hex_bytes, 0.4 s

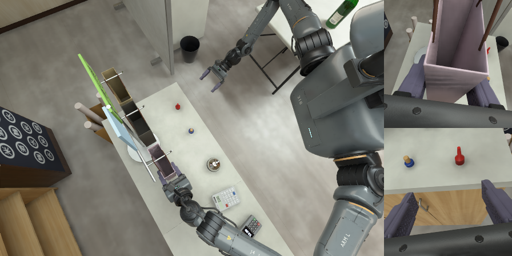R 154 1035 590, -65 56 -52, -63 0 78, 94. L -53 804 63, -46 52 72, 84 1 54, 53. Base. Camera 1186, 6 96 29, 100 -6 0

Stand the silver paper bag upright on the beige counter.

8008008008008008000008ED81876E800800800756800800800
